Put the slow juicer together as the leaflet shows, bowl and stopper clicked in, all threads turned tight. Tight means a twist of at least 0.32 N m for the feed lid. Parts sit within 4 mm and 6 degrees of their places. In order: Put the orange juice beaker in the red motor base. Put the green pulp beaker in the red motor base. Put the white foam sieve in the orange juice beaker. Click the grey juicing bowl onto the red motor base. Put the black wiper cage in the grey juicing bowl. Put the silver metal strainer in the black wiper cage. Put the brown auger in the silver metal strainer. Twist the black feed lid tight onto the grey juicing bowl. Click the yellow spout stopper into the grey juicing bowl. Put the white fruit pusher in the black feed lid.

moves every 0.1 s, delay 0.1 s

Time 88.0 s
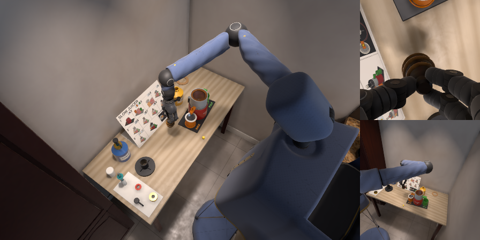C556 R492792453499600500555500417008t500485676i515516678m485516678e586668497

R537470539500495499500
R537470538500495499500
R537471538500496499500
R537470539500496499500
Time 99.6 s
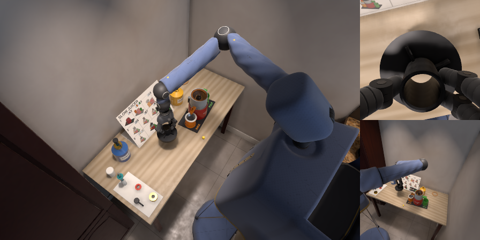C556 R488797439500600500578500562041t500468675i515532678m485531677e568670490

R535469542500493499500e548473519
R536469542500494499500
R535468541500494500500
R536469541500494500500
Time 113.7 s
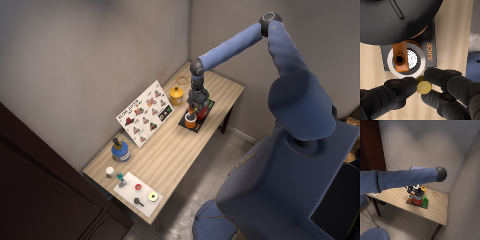C556 R534795474500600499579499439005t500486675i515514677m485513678e626661505

R490496515501497500500
R494504508
R498506502501499500500
hold
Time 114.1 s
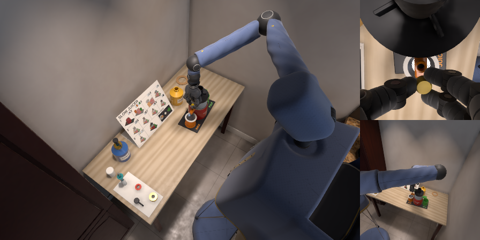C556 R529793482500600499583499444005t500486675i515514677m485513678e623658504

hold
hold
hold
R500507502498500497500
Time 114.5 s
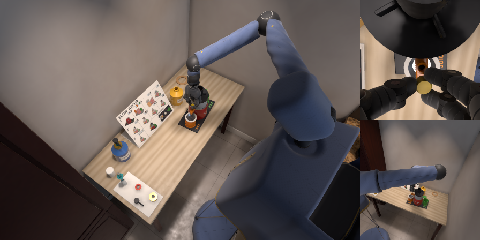C556 R529794483500600500583500445005t500486675i515514677m485513678e622659504

R501515505497500494500
R501518504497500495500
R500516502498500497500
R501515499
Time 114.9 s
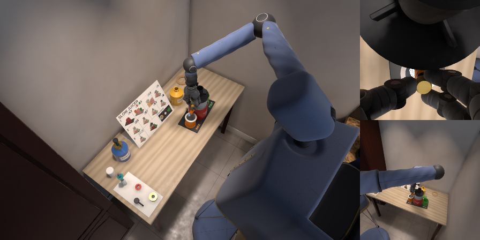C556 R529799484506600496583493445005t500486675i515514677m485513678e618661504

R501513498
R501508498
hold
hold
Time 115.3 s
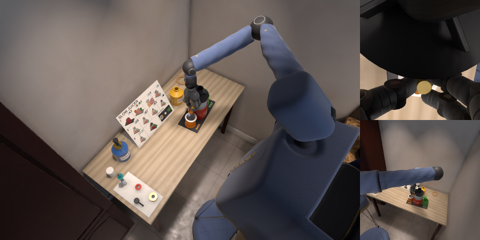C556 R530804484507600495583491445005t500486675i515514677m485513678e616665504

R500504500t500529484i500475488m500474487
R500508499t500530483i500473487m500473486
R500512499t500530483i500472486m500472485e495505500
R500515499t500531482i500473487m500473486e495508500
hold
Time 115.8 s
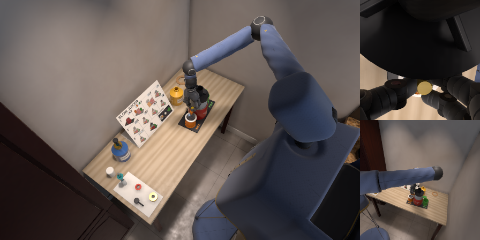C556 R529805484507600495583492445004t500487674i515514677m485513677e615665504

hold
hold
R501509499
R501505499
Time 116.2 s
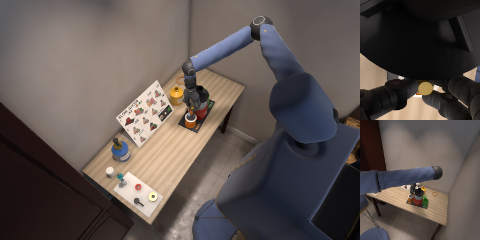C556 R529805484507600495583491445004t500488674i515515676m485514677e614665504

R501500499
R501496499
hold
hold
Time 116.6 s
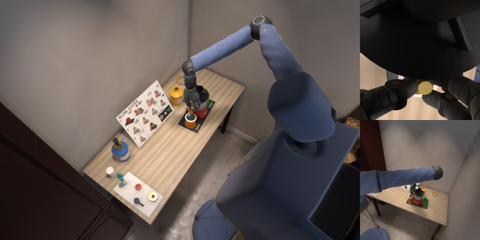C556 R529805484508600495583491445004t500487674i515515677m485514677e615665504

Rt500524488i500479491m500478491
R499498499t500508496i500493497m500492497
R499499499t500499500i500501500m500501500
Rt500498500i500502500m500502500
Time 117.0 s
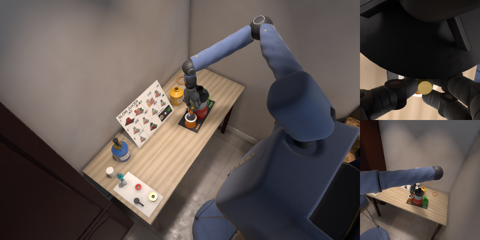C556 R529805484507600495583491445005t500487674i515515677m485514678e615665504

Rt500497500i500503500m500503500
Rt500497500m500503500
Rt500498500i500502500
Rm500503500
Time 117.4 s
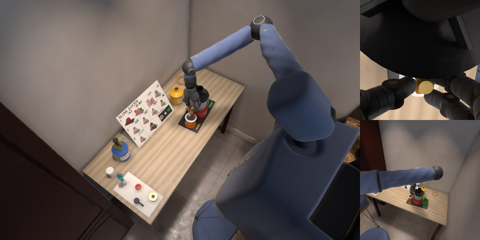C556 R529805484507600495583492445012t500483674i515519677m485517678e615665504

hold
hold
Ri500500499
hold
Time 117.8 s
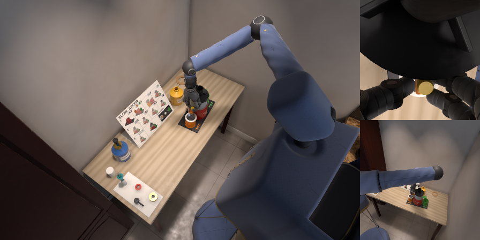C556 R529805485507600495583492445015t500483674i515520677m485520678e615665504

R499493498
R499484497m500500499
R494480493501498500500t500490501i500509501m500510500
R486484487502496500500t500480502i500518501m500519500
R474489478504494502500t500479502i500518501m500519501e474493496
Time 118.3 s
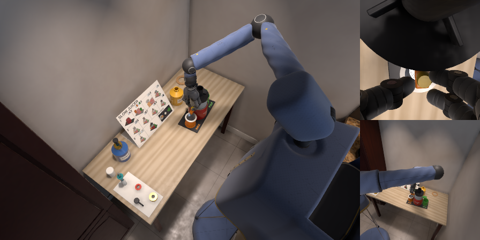C556 R528800484507600496583492445019t500480675i515522677m485522677e615662504

R464491469507492506500t500486501e468494494
R457491461512488510500t500493500m500505500
R455491458517484514500
R455491456520481517500
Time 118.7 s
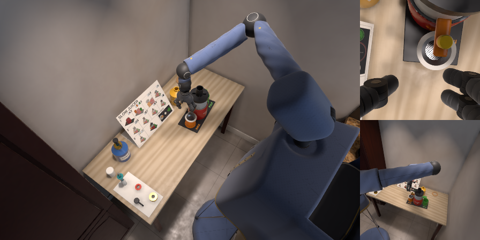C556 R514796473499600507590504456057t500460677i515539678m485540678e603659502

R455491456521480518500t500499500e459501488
R454491457519480516500
R453491458516480511500
R452492459513481506500e449504479
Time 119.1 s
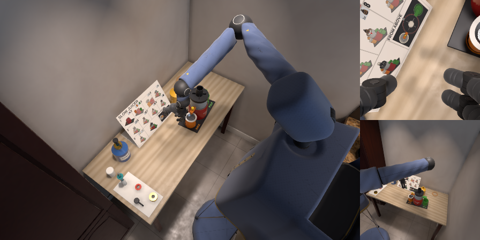C556 R494793456471591530593533488059t500458676i515540678m485540678e584659496

R452492459510481502500e449498476
R452491459509480499500
R452490459508480498500
R452490459508481498500
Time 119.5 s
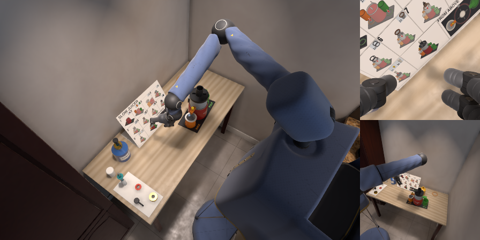C556 R473790440459585534591536520059t500458676i515540678m485540678e561658486

R453491460508481498500e459496471
R452491460508480499500e463493471
R452490460508480500500e467494472
R453490460508480500500e469495472
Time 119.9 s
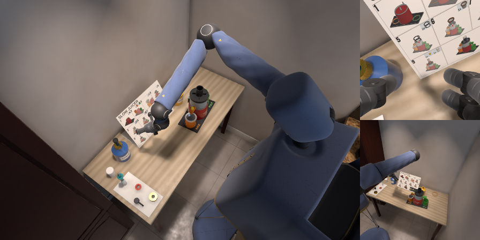C556 R452786423453582532583529549059t500458676i515540678m485540678e543655473

R453490460507480500500e472495473
R452490460507480498500
R452491460506479495500
R450490460505479492500
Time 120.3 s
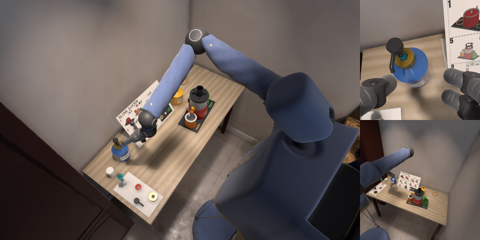C556 R432783407446580526565520573059t500458676i515540678m485540678e529652459

R450490461503479488500
R451494461502481485500
R452502462500485484500
R457514465499489486500
